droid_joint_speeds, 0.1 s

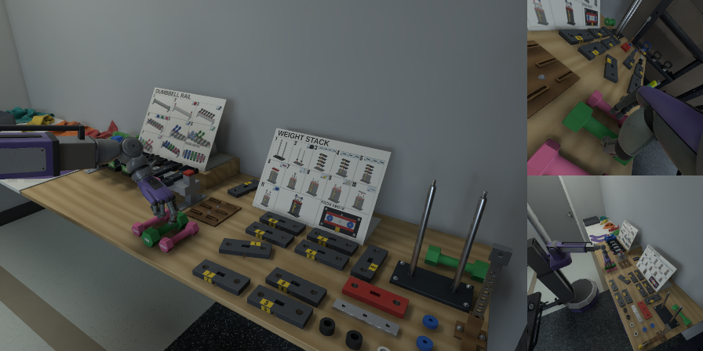R joints 23 80 71 -37 -72 82, 554 -325 66, 0 0 -100, -10 -100 0, 42, tips 15 19 122, 24 76 123, 7 76 123, -9 32 78, -18 32 70. Torso joints 621. Base. Camera -129 -1003 630, 81 41 -41, 46 -89 2

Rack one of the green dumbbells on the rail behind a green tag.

[-0.01, -0.08, -0.004, -0.02, 0.05, 0.06, 0.55, 0.000, 0.000, 0.000, 0.000, 0.000, 0.000, 0.000, 0.000, 0.000, 0.000, 0.000, 0.000, 0.000, 0.000, 0.000, 0.000, 0.000, 0.000, 0.00]
